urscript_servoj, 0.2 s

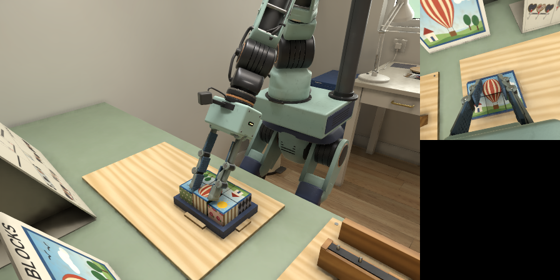R joints -45 21 -30 131 -24 0 45, 515 108 85, 53 0 -85, -1 -100 0, 44. Torso joints 303. Base. Camera 860 475 453, -62 -64 -46, -71 71 -2
servoj([-0.7923, 0.3730, -0.5323, 2.2895, -0.4254, -0.0080, 0.7778])
rq_move(174)
set_torso([0.303])
set_base([0.000, 0.000, 0.0000])

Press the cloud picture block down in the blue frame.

servoj([-0.7918, 0.3764, -0.5322, 2.2894, -0.4246, -0.0110, 0.7782])
rq_move(154)
